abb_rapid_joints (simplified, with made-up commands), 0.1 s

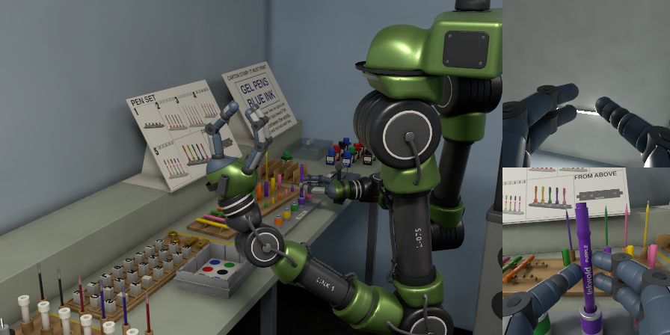R joints 43 3 93 90 -90 5, 586 -395 943, 99 13 1, 13 -99 1, 8, tips 0 -12 145, 12 13 147, -12 13 146. L joints 39 -17 142 -18 29 42, 277 386 1348, -22 2 98, 95 23 21, 16, tips 0 17 145, 12 -16 146, -12 -16 147. Torso joints 575. Base. Camera -247 1141 1545, 53 -79 -30, -83 -56 0
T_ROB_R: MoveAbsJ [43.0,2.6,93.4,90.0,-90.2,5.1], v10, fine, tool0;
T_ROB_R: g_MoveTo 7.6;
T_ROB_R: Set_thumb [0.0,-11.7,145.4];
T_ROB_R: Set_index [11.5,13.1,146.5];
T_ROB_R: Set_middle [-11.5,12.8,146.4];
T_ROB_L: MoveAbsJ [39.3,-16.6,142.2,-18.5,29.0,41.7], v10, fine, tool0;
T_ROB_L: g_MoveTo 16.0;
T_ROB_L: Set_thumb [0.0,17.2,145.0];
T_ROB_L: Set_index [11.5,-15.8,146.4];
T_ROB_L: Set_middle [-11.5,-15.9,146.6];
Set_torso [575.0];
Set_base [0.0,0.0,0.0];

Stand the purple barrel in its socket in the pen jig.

T_ROB_R: MoveAbsJ [43.0,2.7,90.8,90.1,-90.2,2.6], v150, fine, tool0;
T_ROB_R: g_MoveTo 0.0;
T_ROB_R: Set_thumb [0.0,-9.0,144.2];
T_ROB_R: Set_index [11.5,11.2,145.8];
T_ROB_R: Set_middle [-11.5,11.6,145.8];
T_ROB_L: Set_thumb [0.0,17.4,145.1];
T_ROB_L: Set_index [11.5,-16.1,146.5];
T_ROB_L: Set_middle [-11.5,-16.1,146.7];
